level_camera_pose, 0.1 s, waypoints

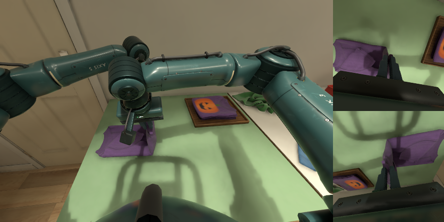R -62 295 277, 5 94 34, -99 8 -9, 8. L -77 295 421, 5 97 23, 99 -7 10, 7. Base. Head -6 40. Camera 1243, 0 64 76, 100 0 0
R485574319505594534401508491008 L481574355505597523599493510007 B500500500 E500500

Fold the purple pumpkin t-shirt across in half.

R478579319503595532401506491008 L474579355504597524599494510008 B501500500 E500504
